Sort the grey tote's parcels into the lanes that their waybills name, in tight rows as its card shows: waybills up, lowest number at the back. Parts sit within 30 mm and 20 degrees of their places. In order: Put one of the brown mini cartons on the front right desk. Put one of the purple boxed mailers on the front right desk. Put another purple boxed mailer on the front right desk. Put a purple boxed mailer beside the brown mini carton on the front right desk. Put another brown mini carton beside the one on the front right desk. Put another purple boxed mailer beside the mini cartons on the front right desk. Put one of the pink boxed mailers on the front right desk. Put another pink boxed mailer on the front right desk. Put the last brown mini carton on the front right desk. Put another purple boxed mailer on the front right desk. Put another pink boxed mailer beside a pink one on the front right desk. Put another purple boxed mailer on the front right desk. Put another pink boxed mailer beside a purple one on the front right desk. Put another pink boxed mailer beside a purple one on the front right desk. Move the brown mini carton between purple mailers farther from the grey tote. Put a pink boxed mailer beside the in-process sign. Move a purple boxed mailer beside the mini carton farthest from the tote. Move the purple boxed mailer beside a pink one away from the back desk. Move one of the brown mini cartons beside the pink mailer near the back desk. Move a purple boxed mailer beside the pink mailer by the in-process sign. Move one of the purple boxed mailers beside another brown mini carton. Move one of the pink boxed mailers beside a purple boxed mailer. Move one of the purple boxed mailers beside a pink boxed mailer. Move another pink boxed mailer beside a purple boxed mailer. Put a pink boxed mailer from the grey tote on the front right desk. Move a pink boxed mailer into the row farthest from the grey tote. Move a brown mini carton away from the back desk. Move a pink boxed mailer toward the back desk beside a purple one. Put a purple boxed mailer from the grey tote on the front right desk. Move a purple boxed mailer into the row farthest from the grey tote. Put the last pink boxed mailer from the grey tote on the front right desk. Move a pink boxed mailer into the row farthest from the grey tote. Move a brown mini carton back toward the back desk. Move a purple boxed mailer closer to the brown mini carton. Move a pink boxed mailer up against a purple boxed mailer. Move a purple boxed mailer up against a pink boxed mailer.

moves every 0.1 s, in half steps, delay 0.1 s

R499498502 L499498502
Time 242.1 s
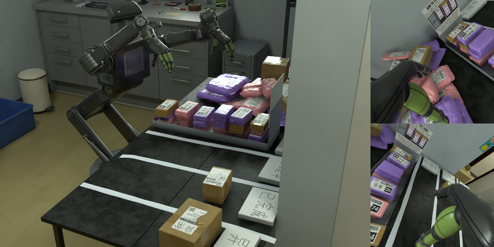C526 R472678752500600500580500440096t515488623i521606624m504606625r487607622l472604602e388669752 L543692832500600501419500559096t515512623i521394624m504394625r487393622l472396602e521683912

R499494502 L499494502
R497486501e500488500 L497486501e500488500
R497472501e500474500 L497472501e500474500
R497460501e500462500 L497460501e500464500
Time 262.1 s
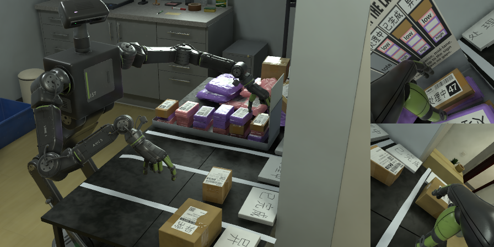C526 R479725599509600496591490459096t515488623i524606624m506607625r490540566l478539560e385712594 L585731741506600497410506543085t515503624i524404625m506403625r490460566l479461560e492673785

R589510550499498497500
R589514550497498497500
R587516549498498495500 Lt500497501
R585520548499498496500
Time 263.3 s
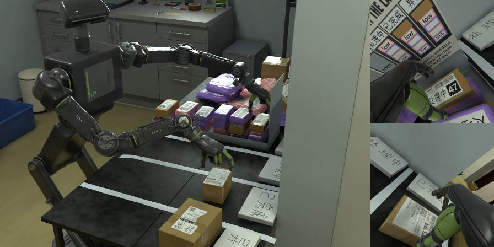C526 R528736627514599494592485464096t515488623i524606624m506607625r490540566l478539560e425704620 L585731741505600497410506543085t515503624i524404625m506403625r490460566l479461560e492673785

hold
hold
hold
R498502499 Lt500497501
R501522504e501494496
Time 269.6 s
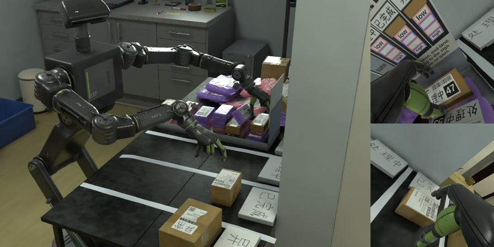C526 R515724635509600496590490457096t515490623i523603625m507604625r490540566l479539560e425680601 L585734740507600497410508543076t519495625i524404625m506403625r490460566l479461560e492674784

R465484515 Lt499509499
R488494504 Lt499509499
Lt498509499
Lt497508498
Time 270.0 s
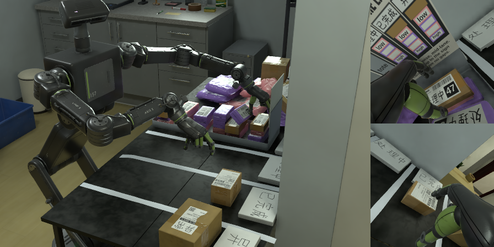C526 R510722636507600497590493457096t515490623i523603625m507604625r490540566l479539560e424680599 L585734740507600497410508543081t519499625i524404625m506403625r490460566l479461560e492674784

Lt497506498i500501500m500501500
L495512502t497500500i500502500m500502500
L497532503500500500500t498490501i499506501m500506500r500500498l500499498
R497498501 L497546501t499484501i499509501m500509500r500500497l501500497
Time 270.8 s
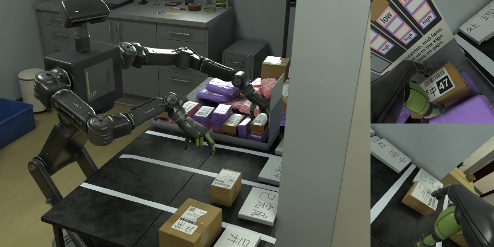C526 R510722637506600497590493457096t515490623i523603625m507604625r490540566l479539560e424680599 L586744740506600497410507543069t515492625i523409626m506409625r490460564l479461558e493677782

Lt500512498i501498500m500499500r500500501l500500501
Li501500500
Lt500498499i500506500m500505500
Lt500495500
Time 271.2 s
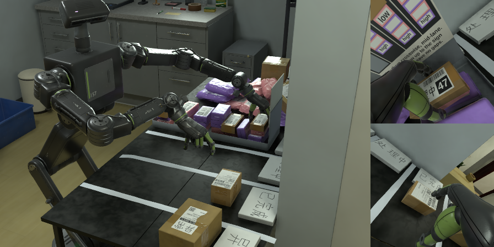C526 R510722637506600497590493457096t515490623i523603625m507604625r490540566l479539560e424680599 L586744740506600497410507543079t515501624i524407625m506407625r490460566l478461560e494677782

Lt500494500i499506500m500505500l501500500
L498496499t500493501i500501500m500505500
Lt500494500m500505500
Lt500495500m500505500
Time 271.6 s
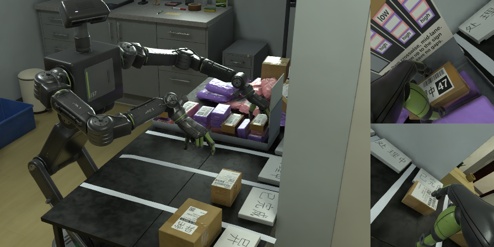C526 R510722637506600497590493457096t515490623i523603625m507604625r490540566l479539560e424680599 L586744741506600497410507543067t515493624i524411625m506413625r490460566l479461560e493677782

Lt500493500i500505500
Lt501480499i499512500m500510498r500500497l500500498
Lt502468495i499517499m500516497
Lt502466494i499516499m499517496r500500497l501500497
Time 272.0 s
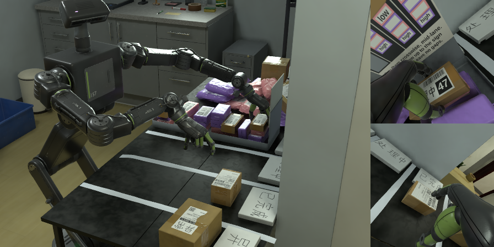C526 R510722637506600497590493457096t515490623i523603625m507604625r490540566l479539560e424680599 L586744740506600497410507543063t515492624i524414625m507414625r490460564l479461558e493677782

Lt502465493i499518498m499518496r500500497l501499497
hold
L496490499r500500497l500500498
L496468499r500500497l500500498
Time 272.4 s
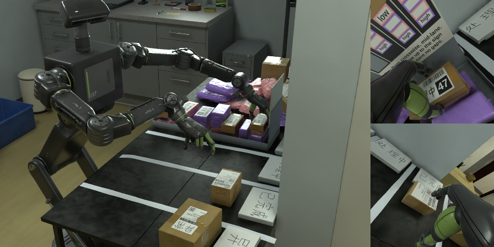C526 R510722637506600497590493457096t515490623i523603625m507604625r490540566l479539560e424680599 L586744740506600497410507543062t515491624i524414625m506414625r490460561l479460555e493677782

L498444499
L498422499m500518497r500499497l500499498
L496414499
L496418499
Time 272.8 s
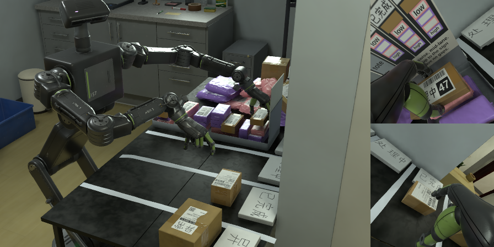C526 R510722637506600497590493457096t515490623i523603625m507604625r490540566l479539560e424680599 L586729741507600497410507543062t515491624i524414625m506414625r490459558l478459553e493672785

L496434499i498517499r500499499l500499498
L498462499
hold
Lr499499499
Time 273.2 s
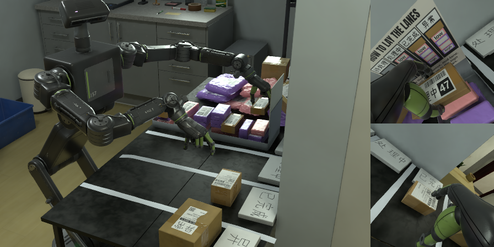C526 R510722637506600497590493457096t515490623i523603625m507604625r490540566l479539560e424680599 L586721740506600497410507543062t515491624i524414625m506414625r490458557l478459551e492670786

hold
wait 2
L494494498
L492492497
hold
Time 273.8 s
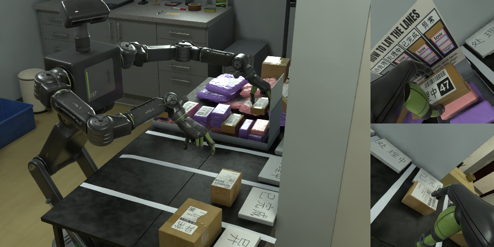C526 R510722637506600497590493457096t515490623i523603625m507604625r490540566l479539560e424680599 L585721740506600497410507543062t515491624i524414625m506414625r489458556l478458551e492669786

hold
hold
B497501501
B485504505
L495496502 B470509510
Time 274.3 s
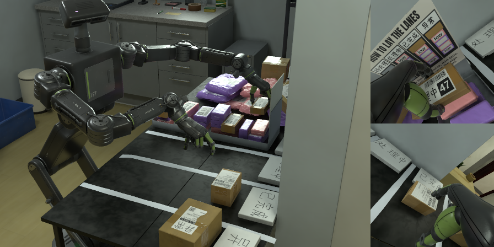C526 R510723638506600498590494457096t515490623i523603625m507604625r490540566l479539560e423680601 L584721742506600498410506542062t515491624i524414625m506414625r489458556l478458551e490669789

B459512514
B456513515
B462511513
B477507507
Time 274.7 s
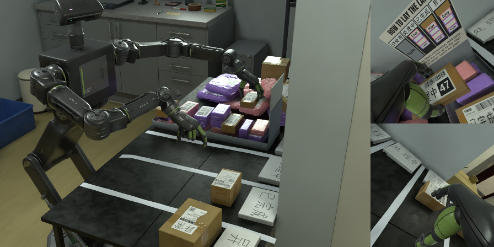C526 R499721660507600497592492462096t515490623i523603625m507604625r490540566l479539560e416679617 L568720767507600497408508538062t515491624i524414625m506414625r489458556l478458551e474669807

hold
hold
hold
hold
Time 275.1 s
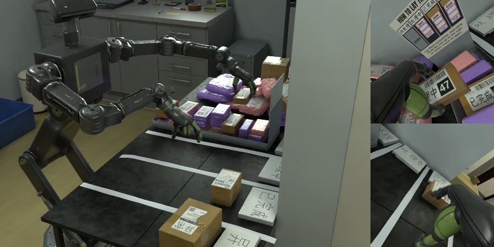C526 R500723658506600498592494461096t515490623i523603625m507604625r490540566l479539560e414680618 L569721765506600498408507539062t515491624i524414625m506414625r489458556l478458551e474669807

hold
hold
hold
hold
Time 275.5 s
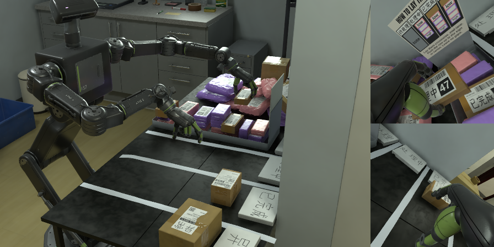C526 R499722661507600497592493462096t515490623i523603625m507604625r490540566l479539560e415680618 L568720768507600497408507538062t515491624i524414625m506414625r489458556l478458551e473669808

hold
hold
R483494475500502500500 L480492478
R469492449500504500500 L463490455
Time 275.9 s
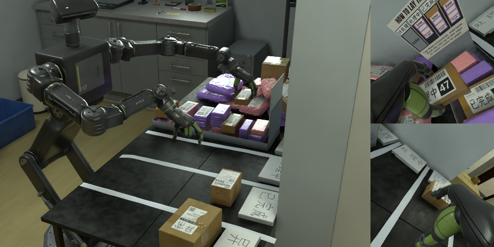C526 R498722658506600497592493461096t515490623i523603625m507604625r490540566l479539560e414680617 L568721765506600497408507538062t515491624i524414625m506414625r489458556l478458551e473669809

R457494424500504500500 L449488434500502500500
R454498412500504500500 L443488421
R459500418500506500500e447494452 L441488414500502500500
R467500438 L440490416500502500500
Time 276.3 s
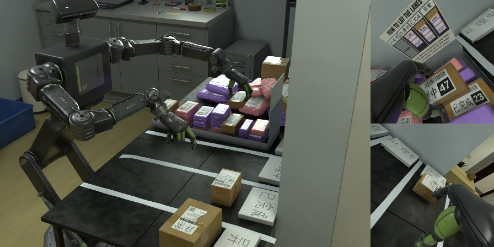C526 R489722641506600497590493458096t515490623i523603625m507604625r490540566l479539560e402680605 L556719749507600498408507539062t515491624i524414625m506414625r489458556l478458551e472669810

R480500466500502500500 L440492416
L438496415500502500500
L440500416500504500500
L440508418e519510470
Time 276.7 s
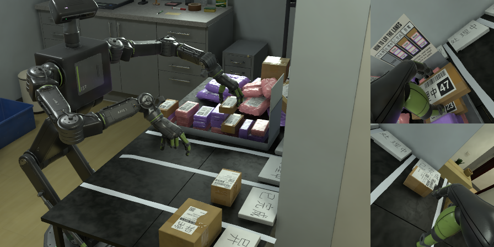C526 R487722637506600497590493457096t515490623i523603625m507604625r490540566l479539560e399679603 L545718734507600498409507540062t515491624i524414625m506414625r489458556l478458551e474671806

L443524421499502502500e520514467
L446542424
L451558432500502500500
L455568440500502500500
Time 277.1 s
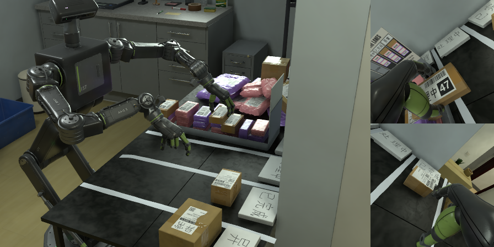C526 R487722636506600497590493457096t515490623i523603625m507604625r490540566l479539560e399679603 L533727715506600497409507542062t515491624i524414625m506414625r489458556l478458551e478676799

L458572443
L458574445500502500500
L458574445
L458570445
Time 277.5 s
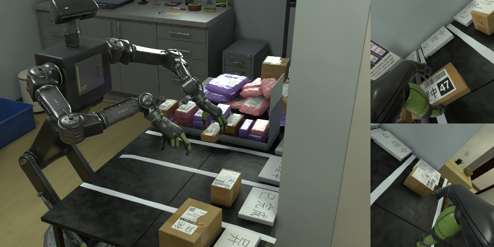C526 R487722637506600497590493457096t515490623i523603625m507604625r490540566l479539560e399679603 L525742705506600497410507543062t515491624i524414625m506414625r489458556l478458551e480686790

L464560452
L473546463e500528462
L484526480
hold
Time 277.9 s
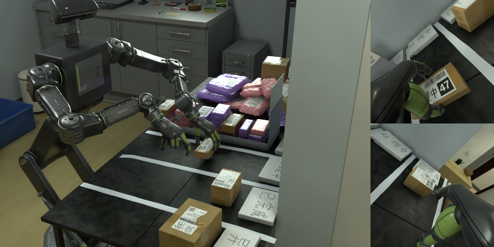C526 R487722636506600497590493457096t515490623i523603625m507604625r490540566l479539560e399679603 L518754695506600497410507543062t515491624i524414625m506414625r489458556l478458551e479692782

hold
hold
hold
hold
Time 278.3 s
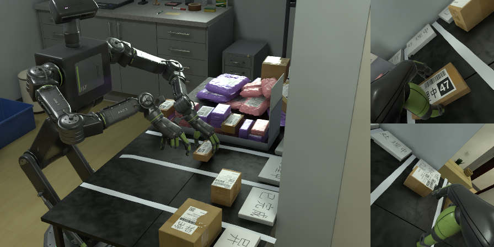C526 R487722637506600497590493457096t515490623i523603625m507604625r490540566l479539560e399679603 L518754695506600497410507543062t515491624i524414625m506414625r489458556l478458551e479693782

L499496502
hold
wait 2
L501514498503502503500
L503530497504502506500
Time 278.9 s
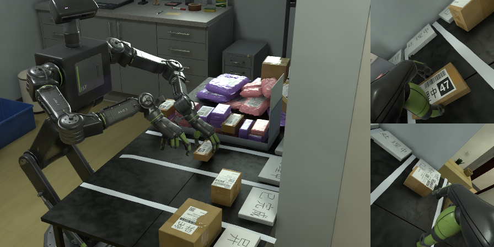C526 R487722637506600497590493457096t515490623i523603625m507604625r490540566l479539560e399679603 L519756695505600498410506543062t515491624i524414625m506414625r489458556l478458551e479693782

L503534499506500506500
L501526498
L498514499503500503500
L497508501
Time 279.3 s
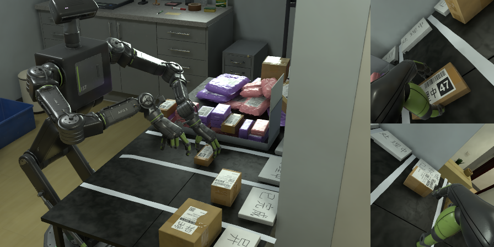C526 R487722637506600497590493457096t515490623i523603625m507604625r490540566l479539560e399679603 L519760695502600501410502544062t515491624i523414625m506414625r489458556l478458551e479694779

R498498499
hold
Lt501473496i500513499m499513498
L497504503t500491500i500504500m500505500
L495498502t500501500i500499500m500499500
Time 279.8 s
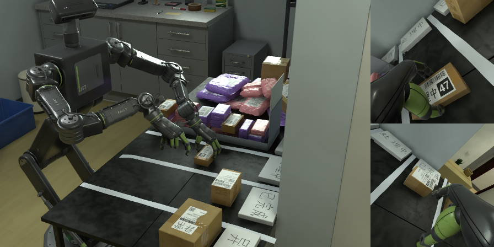C526 R487722636506600497590493457096t515490623i523603625m507604625r490540566l479539560e399679603 L520760695502600501410501544063t515492624i524414625m506414625r489458556l478458551e480694779

Lt500503500i500497500m500497500
L497494503500500500500t500504500i500495500m500495500
L503472510t500513499i500489500m500487500r500500503l500501504
L511446517t500510500m500490500r500501504l500501503
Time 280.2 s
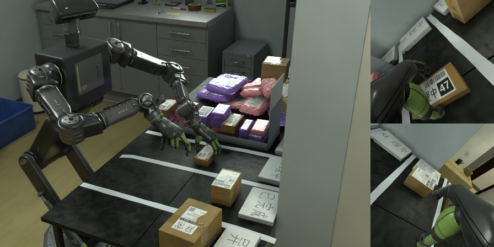C526 R487722636506600497590493457096t515490623i523603625m507604625r490540566l479539560e399679603 L520757696502600501410501544081t514501624i524405625m506405626r489458558l478459552e480693780

L527430533499502497500t501506500i500496500m500496500r501502507l501502506
L538428549t501499500r500500504l500500503e506450544
L548432563498504499500r500500504l500499503
L554438570498504499500r500500502l500500502
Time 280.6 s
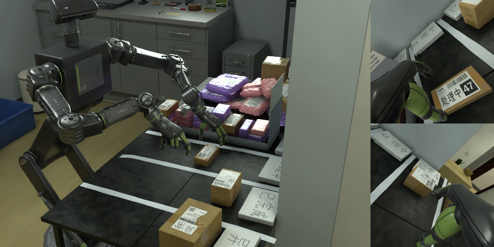C526 R487722636506600497590493457096t515490623i523603625m507604625r490540566l479539560e399679603 L528744705503600500411502545084t515503624i524404625m506403626r490459563l478460557e480684789

L556444570499504497500r500500502
L556444570499504497500r500500502
L556444570499504497500r500501501l501500501
L555446572498504499500r500501501l501500501
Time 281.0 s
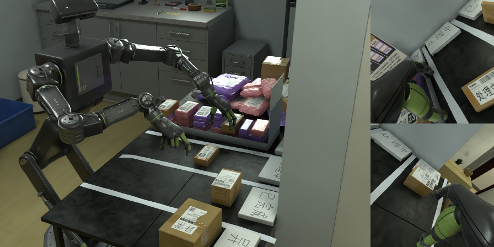C526 R487722637506600497590493457096t515490623i523603625m507604625r490540566l479539560e399679603 L540733721504600499412504548084t515502624i524404625m506404626r490459565l478460558e478676799

L555450572498504499500
L559458575497504497500l500501501
L560472578
L558488577499504497500
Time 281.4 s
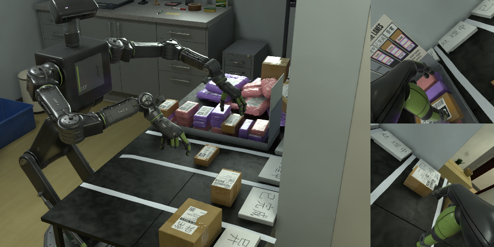C526 R487722637506600497590493457096t515490623i523603625m507604625r490540566l479539560e399679603 L555724739505600497414506550084t515502624i524404625m506404626r490460566l478461560e476672804

L547508559e501498498
L532522543501502498500e505502493
L514516520
L502504505501500498500
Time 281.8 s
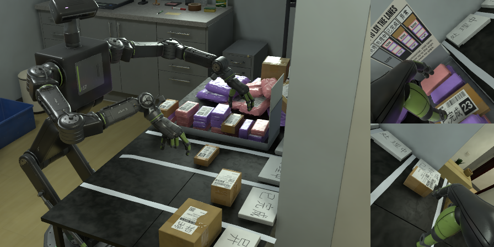C526 R487722637506600497590493457096t515490623i523603625m507604625r490540566l479539560e399679603 L562728747506600496415507552084t515502624i524404625m506404626r490460566l478461560e476672804

L496498499
hold
hold
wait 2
L494498498
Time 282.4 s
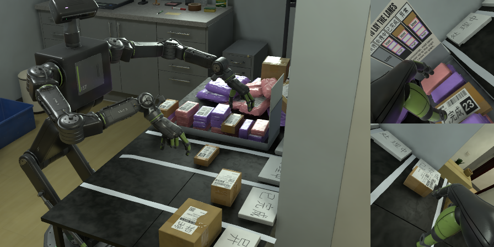C526 R487722637506600497590493457096t515490623i523603625m507604625r490540566l479539560e399679603 L562728747506600497415507552084t515502624i524404625m506404626r490460566l478461560e476672804

hold
L496496499
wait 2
L482484504500494500500
L465476509500488500500
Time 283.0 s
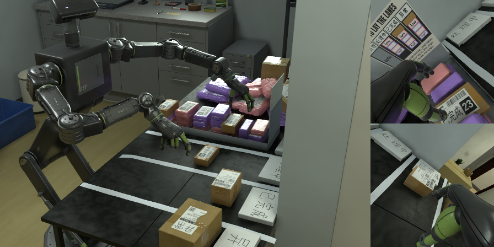C526 R487722637506600497590493457096t515490623i523603625m507604625r490540566l479539560e399679603 L561728747506600497414507551084t515502624i524404625m506404626r490460566l478461560e475671805

L457490515500486500500
L457512513500488500500
L475514506500492500500
hold
